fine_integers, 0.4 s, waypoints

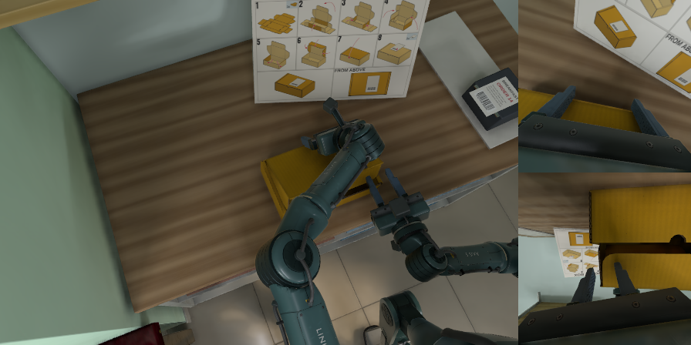R 476 -68 944, 97 -7 -25, 1 98 -22, 35. L 639 -13 899, 54 2 -84, 3 -100 -1, 100. Base. Camera 305 291 1793, 31 -12 -94, -35 -94 0
47599,-6760,94353,-1449,18196,-2113,3501,63862,-1263,89932,-29973,-340,-8783,10031,0,0,0

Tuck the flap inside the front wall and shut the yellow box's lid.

47404,-6869,92833,-1424,18276,-2183,3499,63749,-1312,90046,-29056,-265,-11312,10033,11,-14,0
